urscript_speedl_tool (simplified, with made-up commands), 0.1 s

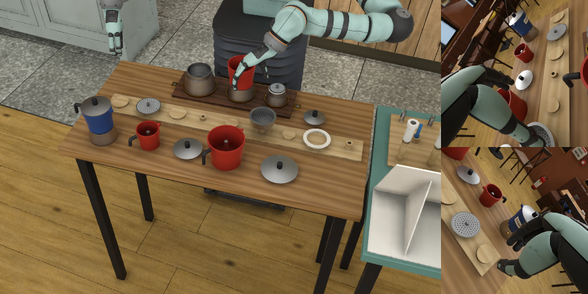R -308 817 1178, 0 100 0, -3 0 -100, 24, tips 13 21 104, 18 57 105, 4 58 105. L 73 826 1034, -6 100 -3, 90 7 44, 81, tips 13 11 103, 17 -90 104, 3 -90 105. Base. Camera 1788, -1 73 69, 100 1 0

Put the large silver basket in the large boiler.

right: speedl(in_tool([0.000, 0.000, 0.000, 0.00, 0.00, 0.00]), a=5)
right: rq_move(178)
right: set_thumb([0.000, 0.000, 0.000])
right: set_index([0.000, 0.000, 0.000])
right: set_middle([0.000, 0.000, 0.000])
left: speedl(in_tool([-0.149, 0.053, 0.128, 0.02, -0.03, -0.33]), a=5)
left: rq_move(0)
left: set_thumb([0.000, 0.000, 0.000])
left: set_index([0.000, 0.000, 0.000])
left: set_middle([0.000, 0.000, 0.000])
set_base([0.000, 0.000, 0.00])
